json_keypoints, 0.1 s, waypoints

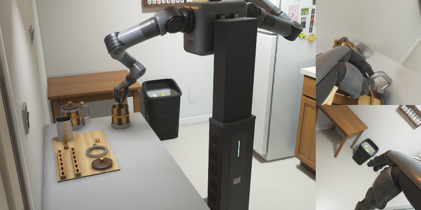R 374 -477 1343, 0 0 -100, 100 0 0, 96, tips 17 -13 122, 29 106 123, 6 107 125, -18 107 121. L 470 347 952, 4 2 -100, -54 -84 -4, 6, tips 17 -38 121, 25 -60 124, 6 -61 123, -14 -43 56. Base. Camera -1295 1072 1603, 82 -45 -34, -49 -87 -3
{"right": {"points": [374.0, -477.3, 1462.6, 316.0, -477.3, 1342.6, 432.0, -477.3, 1342.5], "thumb": [16.8, -12.7, 121.9], "index": [29.1, 106.0, 123.5], "middle": [5.6, 107.0, 124.6], "ring": [-18.0, 106.8, 121.1]}, "left": {"points": [464.8, 344.6, 1071.6, 463.2, 335.7, 951.3, 477.0, 357.5, 952.2], "thumb": [17.2, -38.1, 121.3], "index": [24.7, -60.0, 123.8], "middle": [5.6, -60.9, 123.2], "ring": [-13.6, -42.9, 55.9]}, "base": [0.0, 0.0, 0.000]}

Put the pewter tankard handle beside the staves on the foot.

{"right": {"points": [373.6, -478.1, 1461.8, 315.5, -478.1, 1341.9, 431.5, -478.1, 1341.8]}, "left": {"points": [465.3, 344.5, 1066.8, 464.6, 338.1, 946.5, 475.1, 355.0, 947.2], "thumb": [22.9, -73.6, 100.6], "index": [22.9, -39.9, 114.6], "middle": [5.6, -43.7, 113.6], "ring": [-13.4, -42.5, 56.3]}}
